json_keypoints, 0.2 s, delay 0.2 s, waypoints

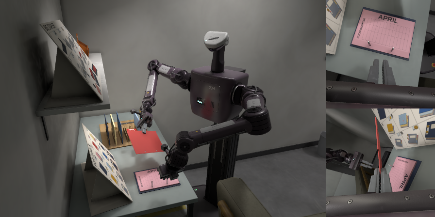R 426 -212 198, 66 70 -26, 26 -54 -80, 1. L 532 81 121, -15 -50 -85, -96 29 0, 7. Base. Camera 1115 687 834, -63 -67 -40, -73 69 0
{"right": {"points": [345.9, -296.3, 229.5, 422.8, -206.4, 206.5, 428.2, -217.9, 189.4]}, "left": {"points": [550.0, 141.5, 222.6, 518.5, 85.1, 120.6, 544.6, 77.1, 120.6]}, "base": [0.0, 0.0, 0.000]}

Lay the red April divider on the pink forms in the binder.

{"right": {"points": [333.5, -217.4, 171.5, 422.5, -137.6, 157.3, 424.2, -145.3, 138.7]}, "left": {"points": [549.9, 142.8, 222.1, 517.9, 85.3, 120.7, 545.3, 77.2, 120.7]}, "base": [-0.2, -0.1, 0.000]}
